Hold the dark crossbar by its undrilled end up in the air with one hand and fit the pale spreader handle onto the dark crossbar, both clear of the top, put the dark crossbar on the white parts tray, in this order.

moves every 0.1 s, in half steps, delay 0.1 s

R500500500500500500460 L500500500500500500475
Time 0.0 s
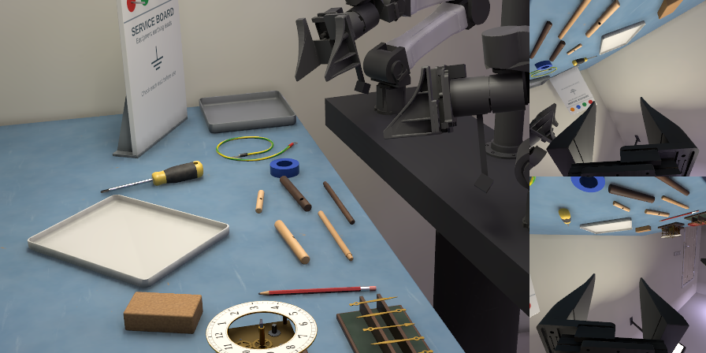C523 R517611650434517427570480432075 L543610567405513527470471409075

R497496491506498500460 L492488500502500501500
R491492476515492500460 L479470500504500501500
R487496460527486500481 L466456496509496497500
R489504453538480499500 L455450488517490493500
R492516450545478497500 L456450480524484491500
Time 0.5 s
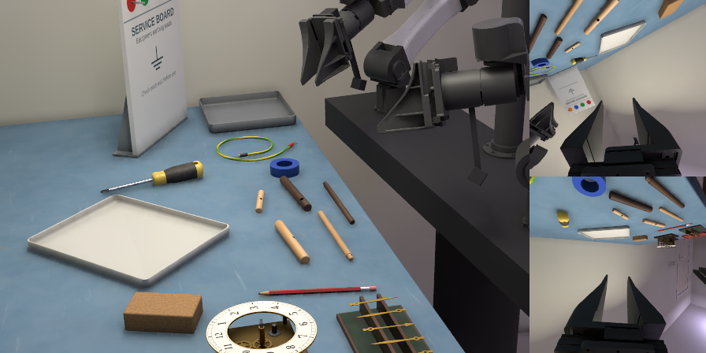C523 R516612645439529426574487434034 L539607566405516526471474408050

R494522452549476496500 L462452474529482488500
R497534455552476495500 L471454472529482488500
R498540458552476495500 L479460475524484489500
R500540458554476496500 L486474483517488491500
R499538456554474496500 L493484489
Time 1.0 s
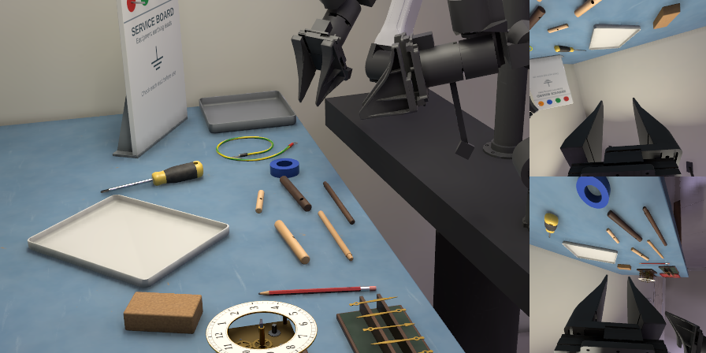C523 R515619634455558432586507449034 L531598561404521517482495402050

R500540454554472496500 L497492495507496496500
R499542456551474497500
R499544456553474497500
R497544455553472497500
R497546455553472497500
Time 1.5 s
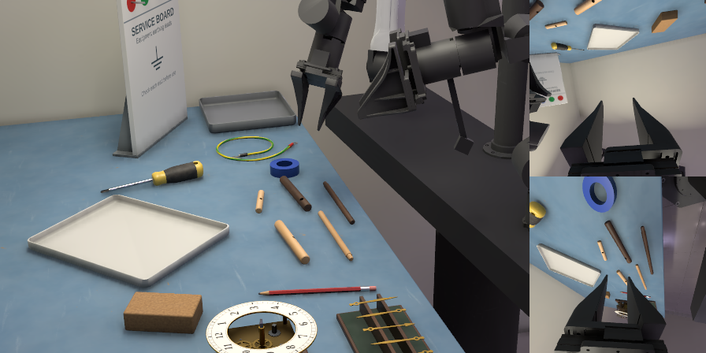C523 R515629623470583453595519475034 L530597560404522515484499401050

R498548458551472497500
R500552460553472497500
R498552460553470497500
R498552460553470497500
R497552461551470499500
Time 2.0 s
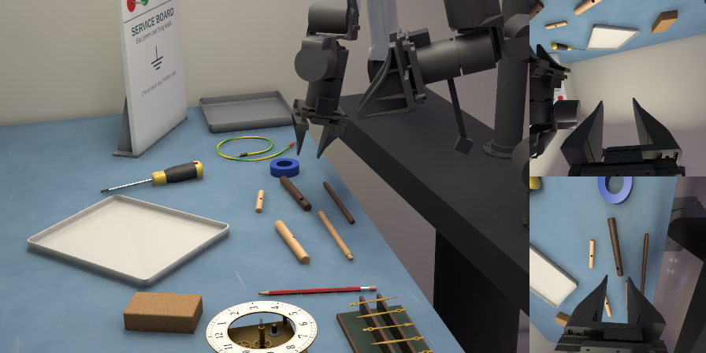C523 R514640612480597484598521505034 L530597560404522515484499401050

R497550468546472500500
R497546476542476500500
R496536484532482499500
R498524493521488500500
R499514498
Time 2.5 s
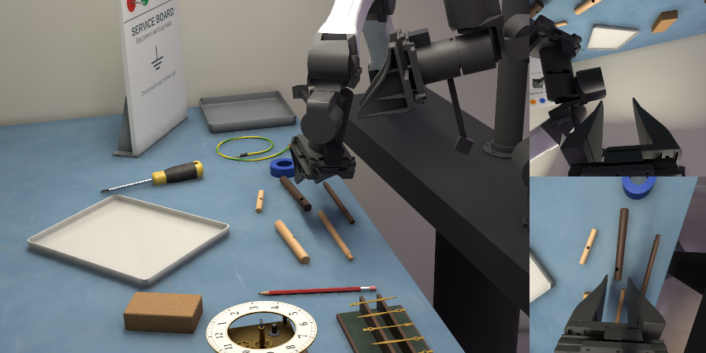C523 R513650606482598511595514528034 L530597560404522515484499401050

hold
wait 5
R498512499501498498500
R498520499497500497500
R501538498493500496500
R498552501493500496500
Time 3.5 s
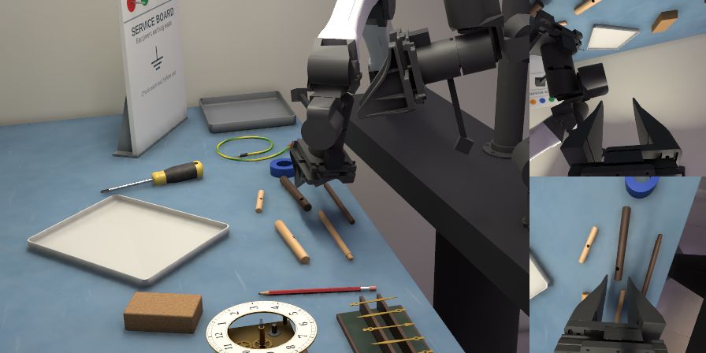C523 R513651605482598510595514529034 L530597560404522515484499401050

R494550505497500497500
R494540505501500498500
R496534505
R497532510
R499526510
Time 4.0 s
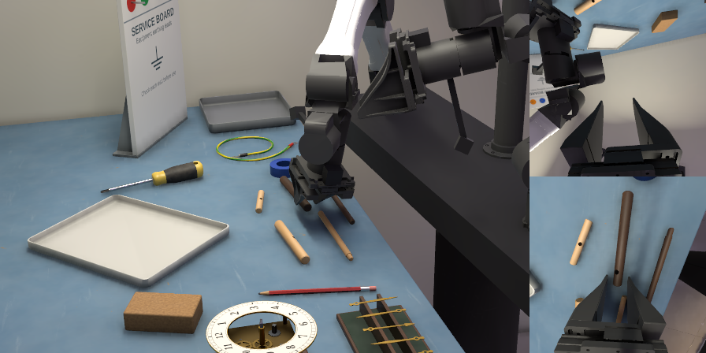C523 R512659604483598507595514528034 L530597560404522515484499401050

hold
hold
R500516508503500497500
hold
hold
R500516506503500497467
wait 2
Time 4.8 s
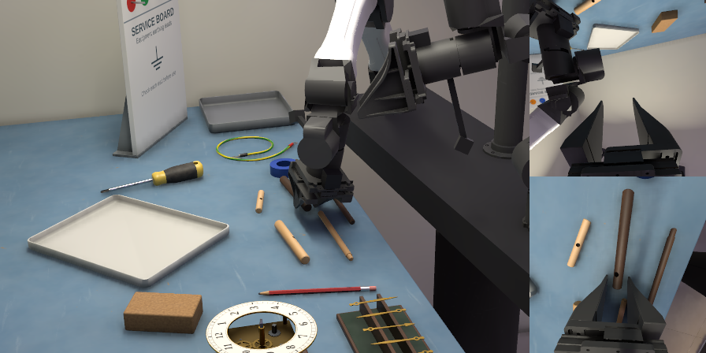C523 R512660605484598507595514528029 L530597560404522515484499401050

R498514506
hold
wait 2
R494488500498502501500
R487458496494506505500
R476418495488510507500
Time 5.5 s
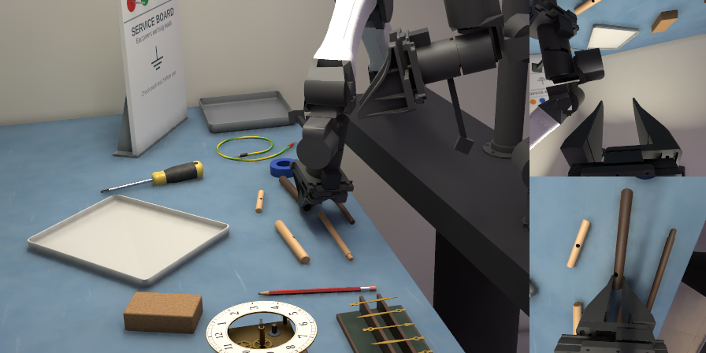C523 R512660605484598508595514528015 L530597560404522515484499401050

R465384491481516509500 L497492503502500501500
R455368484470522508500 L477482508503500503500
R450374478464524508500 L454470515506498506500
R450392480461526505500 L436480537513494504500
R452404485461526503500 L430498556520490502500
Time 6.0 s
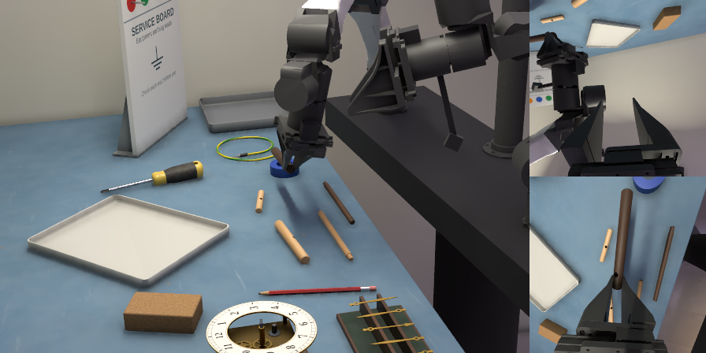C523 R504639603479598494597521511015 L525596562403521515485501401050

R450406491461526503500 L442512568525488499500
R449400490460526502500 L454512569529486501500
R449392490457528504500 L454494574531484507500
R449390489456528505500 L444484579532484512500
R449390490456526505500 L437492589534482511500
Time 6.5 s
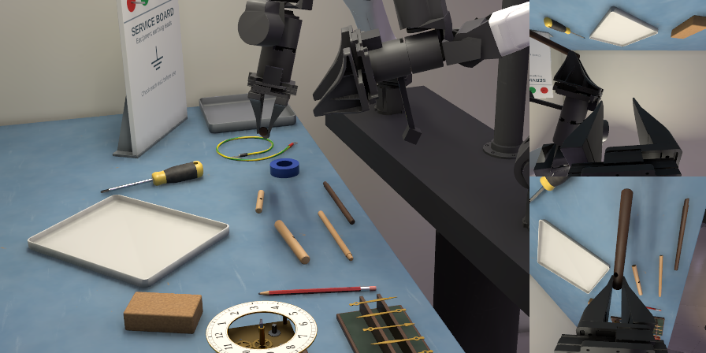C523 R493621602475593472597521485015 L513599577402518508496521402050

R447394490456526505500 L437506596537480507500
R450398491460524507500 L442516599538480505500
R456406493465522506500 L449518599537478507500
R468422496471516506500 L454524603539478510500
R478440497478512504500 L461534607537480509500
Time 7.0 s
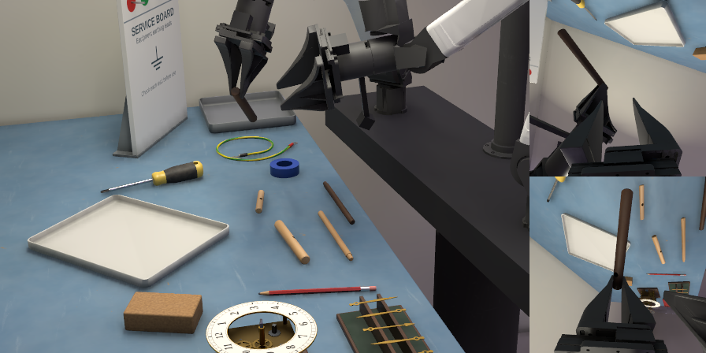C523 R482603601466583455591516462015 L500603599401512496509548413050

R488456498484506504500 L477548610535480509500
L492554606533482508500
L501548586527486508500
L500534561519490508500
L500516535511494505500
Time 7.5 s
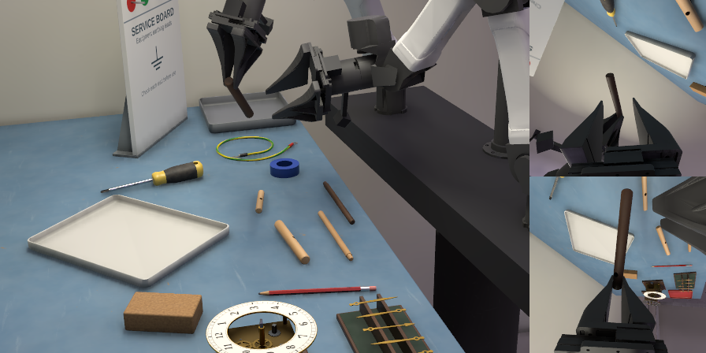C523 R480599601465580452590514458015 L497614620401509485517568429050

L499504518
L497500510
hold
hold
hold
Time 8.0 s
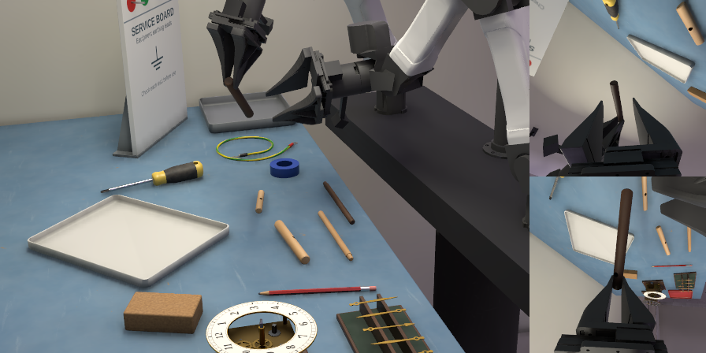C523 R480599601465580452590514458015 L497616623402508484517570431050

hold
L485498502504500501490
L469500499504500499500
L451500495
L436500489502498499500
L436502489
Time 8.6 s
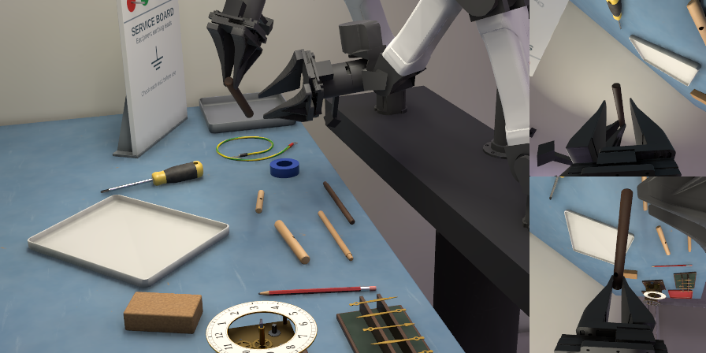C523 R480599601465580452590514458015 L491615622402508485517571432040

L448506492
L468508496
hold
hold
hold
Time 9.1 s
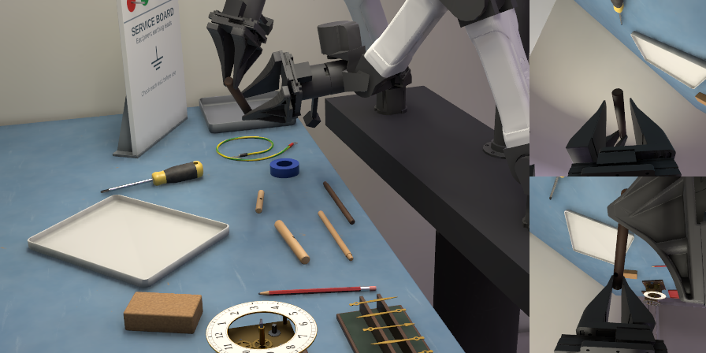C523 R480599601465580452590514458015 L483615621402508484517572433040

hold
L493508502499502498460
hold
hold
L495508503499500498500
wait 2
R499474498493502504512
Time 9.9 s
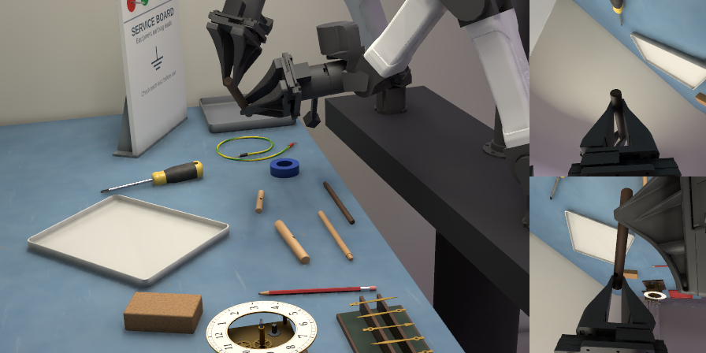C523 R480599601464580452590515458015 L483615621402509484517572433015

hold
hold
hold
R501472496493500504500
R517454493493494504500
R535436488492488506500 L498508499
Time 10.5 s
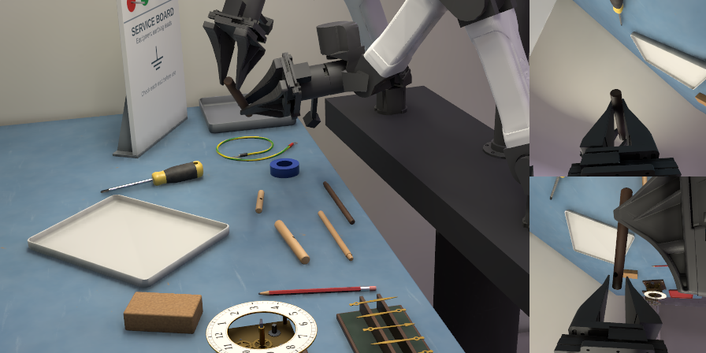C523 R480599601464580452590515458027 L483615621402509484517572433015

R554432468492476506500 L507508483496504493500
R564446449492466506500 L518510462493510483500
R555464437494462506500 L531510434487516475500
R536488436496464505500 L537502419485520473500
R522510442499468504500 L543498413486522471500
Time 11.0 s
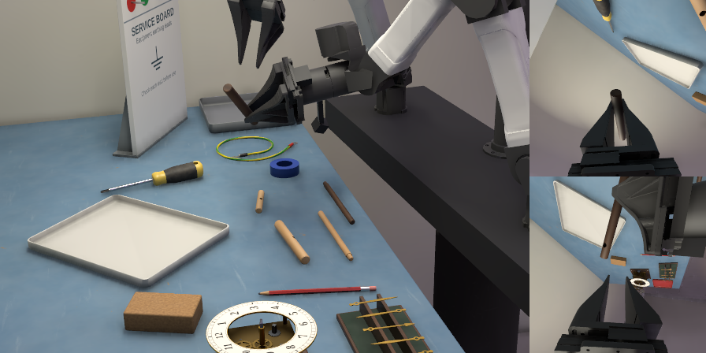C523 R491587593471575441595517474027 L485618615402517489520567428015

R517520451501474502500 L546500412487522469500
R515520459502478501500 L552506411487522467500
R512514460499482502500 L555508408486524464500
R512512462498484501500 L557500404485526466500
R512514462497484503500 L555490402487526469500
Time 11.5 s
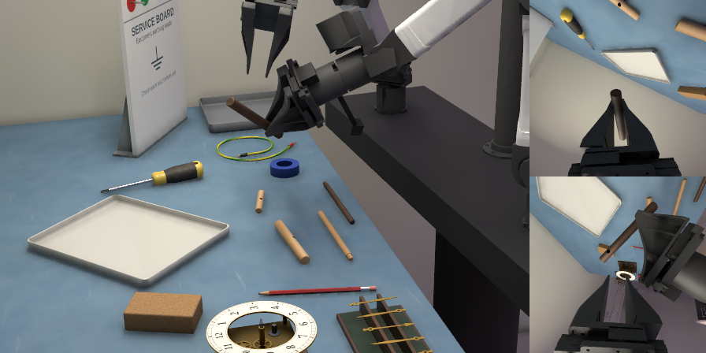C523 R493589582480573435598520492027 L495617594409541503522553418015

R510522453497480503500 L560492401489526469500
R509532444496478505500 L563492402489526469500
R511548438499478504500 L563488402488526471500
R513560443502478501500 L562484402489524474500
R513570450502482499500 L559488403491524474500
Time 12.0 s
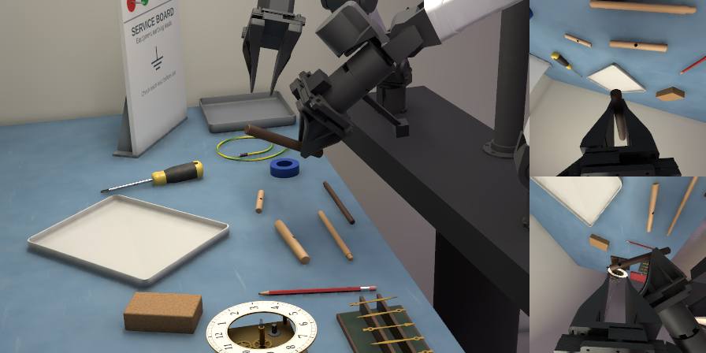C523 R495595572487572432597523505027 L510619571426566514517538409015

R513578458506484495500 L562494402492524472500
R516588461506486495500 L565496403491524474500
R521608458508484494500 L565498405493524475500
R531620466509486490500 L553500424496520478500
R546628479512488487500 L537498447498514485500
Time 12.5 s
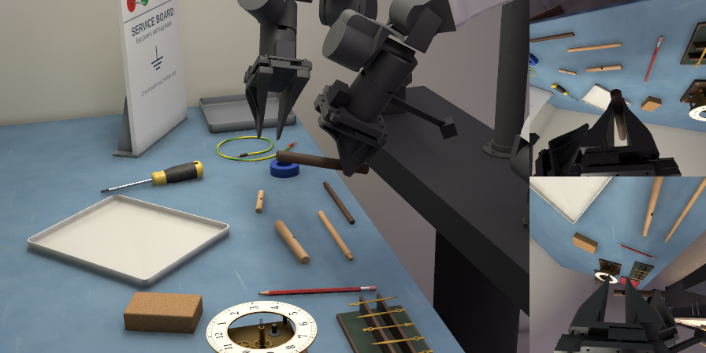C523 R498609563495574433596521516027 L524619550444580520508529405015

R566618497516492488500 L520496470
R581598515519496491500 L506496487501504498500
R590574534523500492500
R585554543525504495500 L496494499
R567550540524504497500
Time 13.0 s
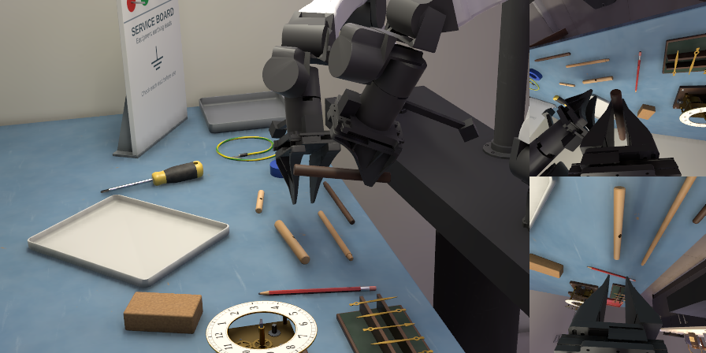C523 R513639564507584446597508524027 L531620540454586522503527404015

R548554529521504498500
R531540516516504501500
R523534507512504502500
R515534507
hold
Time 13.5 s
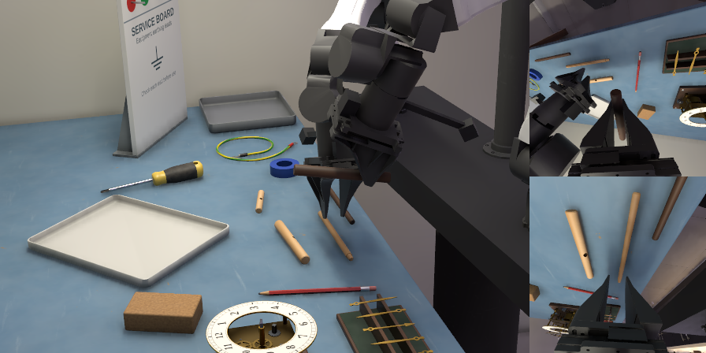C523 R524648569506591458597504522027 L531619540454586522503527404015

hold
hold
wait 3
R507530504505502497500
R513540500
R514548490501500496500
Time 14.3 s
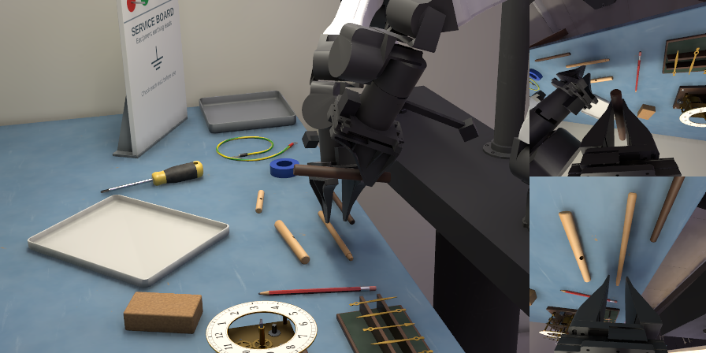C523 R525650569507591460598503522027 L531619540454586522503527404015

R514550483499500496500
R508546480499500498500
R506536481498502499500
R506526481
R503518482498500501500
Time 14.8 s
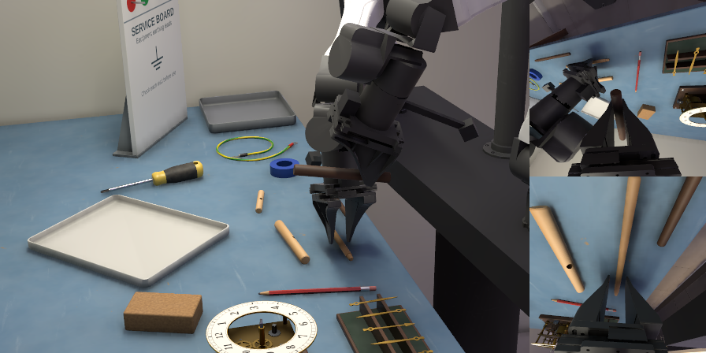C523 R526658566507591459598502521027 L531619540454586522503527404015

hold
R503514490
hold
hold
hold
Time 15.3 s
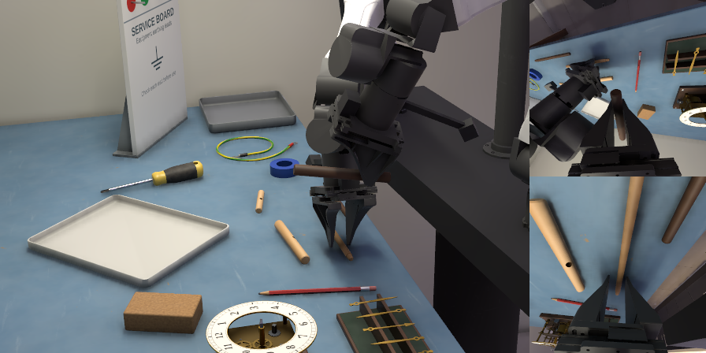C523 R526658565507590458598502521027 L531619540454586522503527404015

R505516497502500501473
hold
R504514495
hold
hold
hold
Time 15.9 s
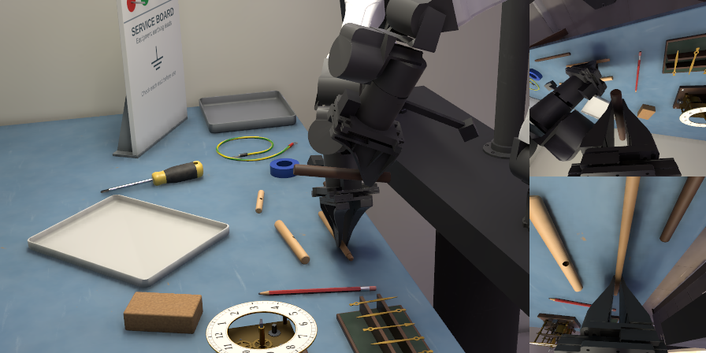C523 R527658565507590458598502521009 L531619540454586522503527404015

R499490504501502498500 L499498510501504498500
R499464516500506494500 L502502521500506494500
R504436541505510485500 L502506534499510489500
R500412567507516477500 L501510544500514485500
R497406579507520471500 L502512549500518485500
R496416580506522468500 L502512549500518485500
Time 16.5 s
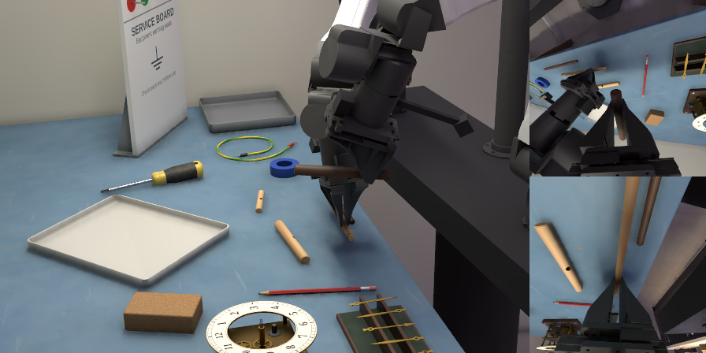C523 R527650573514591462598490514009 L531621547462589526497527404015

R501436578506522466500 L504510549498518485500
R505454579509522465500 L502510549498516485500
R506460583511522466500 L504512549498516485500
R505458587509522465500 L504512549500516485500
R506454590507524464500 L503512551500518485500
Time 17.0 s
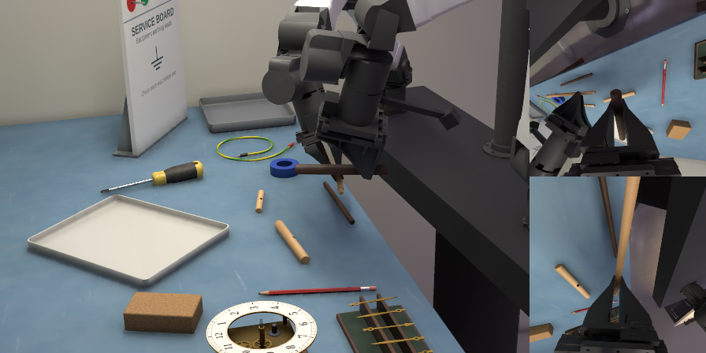C523 R526639591532588464594465496009 L533625559476592530486528405015

R506450588506524466500 L502512549498518485500
R508452582506524466500 L503512551498518485500
R507456571506524466500 L503512551500516485500
R510470557507524464500 L505512552500516485500
R509482540507524464500 L504512554501518484500
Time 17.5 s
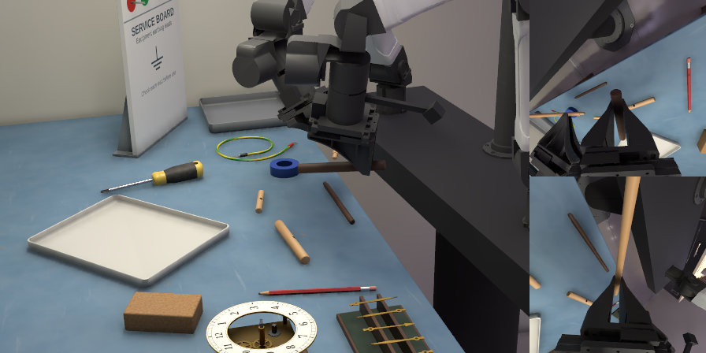C523 R527630610547580462579442477009 L534628571491594533476530408015

R508494521507524464500 L504512554501518484500
R504498507507524464500 L505512552501516484500
R501504496507524463500 L505512552503516484500
R501510490507524463500 L503512551502516486500
R499506489506522468500 L503510545502516488500
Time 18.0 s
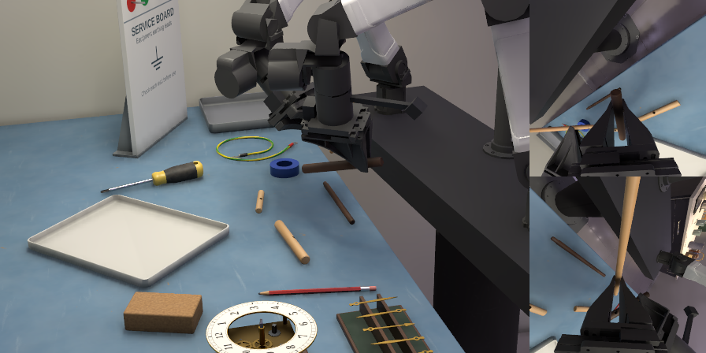C523 R528630613559567455555426462009 L535631582507594533466533412015

R498500493504518474500 L503508537501514490500
R499498496501512484500 L501504523
hold
R502506501
R501506502502502494500
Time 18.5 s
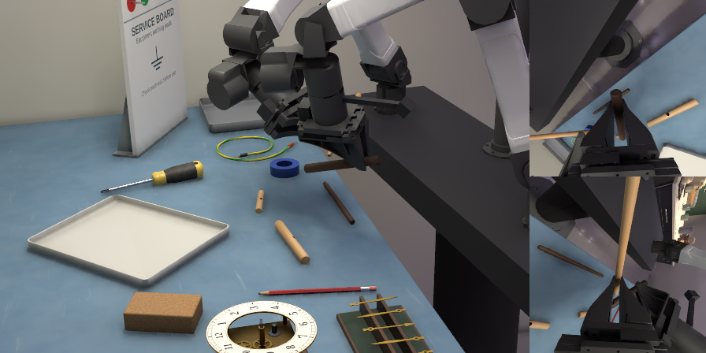C523 R527629611563560451542421456009 L535633587514594532462535414015

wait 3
R494508494503502497500
R488510486
R479512481504500501500
R479508481503500503500
R483506486
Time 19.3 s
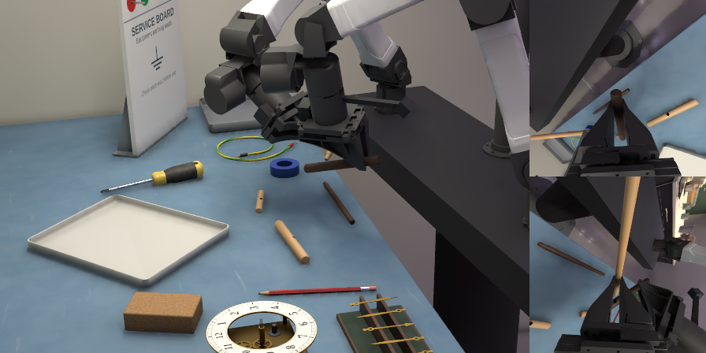C523 R526630610563560451542421456009 L535633587514594532462535414015

hold
R498504499504500499500
hold
hold
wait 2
R497506491504502499500
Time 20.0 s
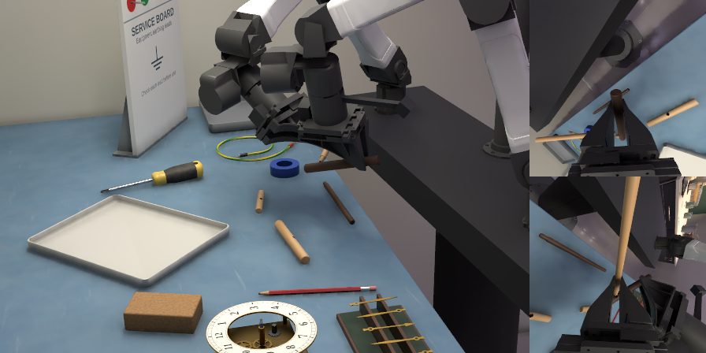C523 R524631608562562451543422456009 L535633587514594532462535414015

R495508484506502500500
R495508484 L502498507503502497500
R494508486501500502500 L505496512505504497500
R487510479494500506500 L508490523511506497500
R480512471491500510500 L512486535518510495500
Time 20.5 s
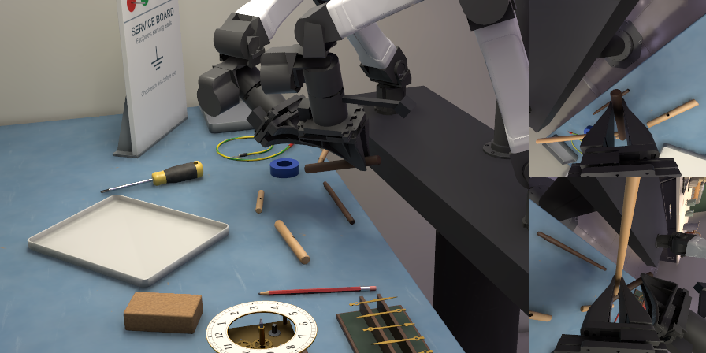C523 R523631606562562452543422453009 L535633587514594532462535414015

R478512468490500512500 L514486538
R478512470488500511500
hold
L512484535
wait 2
R493502469481498507500 L493486542522508505500
R504494466479496502500 L478486545523506513500
R506494466479496502500 L478486545
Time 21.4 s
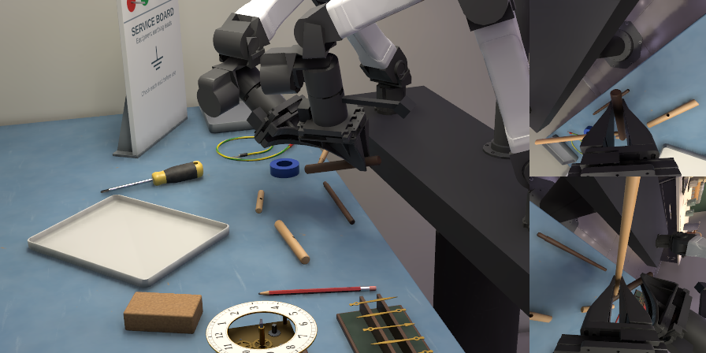C523 R523631605562562452542422453009 L535633588514594533462535415015

hold
R507494471
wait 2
R485504462478498512500 L501480551526510504500
R465512451475498521500 L520474558530514497500
R455512442471498525500 L529468570537520495500
R447512434466500527500 L534460581544522495500
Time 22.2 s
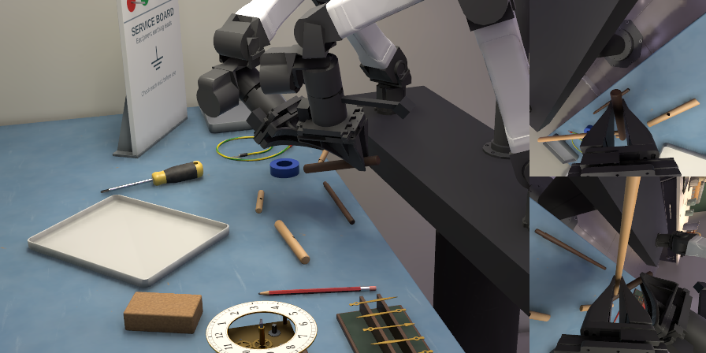C523 R523631605561563451543422454009 L535633588514593533461536415015

R439512425461500532500 L540452594550526492500
R432512414455500536500 L549446607557528492500
R428512409453498538500 L553440615561530492500
R426514406450498539500 L555436620566532491500
R427512404450500541500 L555434620565534493500
